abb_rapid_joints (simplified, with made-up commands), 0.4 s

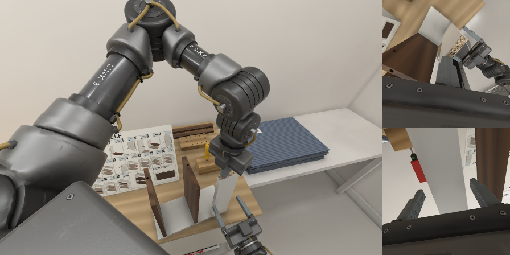R joints 19 24 -83 104 27 -4 23, 405 67 164, 59 81 0, -81 59 1, 90. L joints 114 15 -108 125 -67 13 5, 412 105 333, 0 0 -100, -24 -97 0, 0. Torso joints 929. Base. Head 32 42. Camera 122 45 772, 63 40 -67, 54 -84 0
T_ROB_R: MoveAbsJ [18.9,24.1,-83.3,104.4,27.5,-4.1,22.8], v10, fine, tool0;
T_ROB_R: g_MoveTo 89.8;
T_ROB_L: MoveAbsJ [114.0,15.1,-108.0,124.7,-67.4,12.6,4.6], v10, fine, tool0;
T_ROB_L: g_MoveTo 0.0;
Set_torso [929.1];
Set_base [0.0,0.0,0.0];
Set_head [32.5,41.9];

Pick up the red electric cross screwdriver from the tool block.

T_ROB_R: MoveAbsJ [18.7,24.5,-83.5,104.6,27.7,-3.7,22.9], v20, fine, tool0;
T_ROB_L: MoveAbsJ [115.7,15.6,-106.9,124.4,-68.1,15.2,4.3], v50, fine, tool0;
T_ROB_L: g_MoveTo 0.3;
Set_base [0.2,0.0,0.0];
